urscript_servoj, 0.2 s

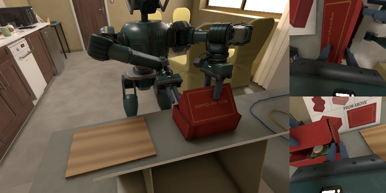R joints 103 3 -113 117 -150 96 121, 468 40 885, 92 4 -38, 4 -100 -1, 14. L joints 100 36 -85 92 -88 98 -30, 509 166 926, 11 2 -99, -99 -7 -11, 46. Torso joints 254. Base. Camera 929 -158 1241, -82 12 -56, 18 98 -4
servoj([1.7986, 0.0600, -1.9676, 2.0489, -2.6129, 1.6741, 2.1091]) # right
rq_move(223) # right
servoj([1.7456, 0.6351, -1.4878, 1.6037, -1.5274, 1.7021, -0.5256]) # left
rq_move(147) # left
set_torso([0.254])
set_base([0.000, 0.000, 0.0000])

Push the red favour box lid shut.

servoj([1.8494, 0.1780, -1.9002, 2.1009, -2.4573, 1.5830, 2.0222]) # right
servoj([1.7356, 0.6821, -1.4988, 1.7305, -1.6055, 1.6433, -0.4533]) # left
rq_move(150) # left
set_base([0.000, 0.000, 0.0001])
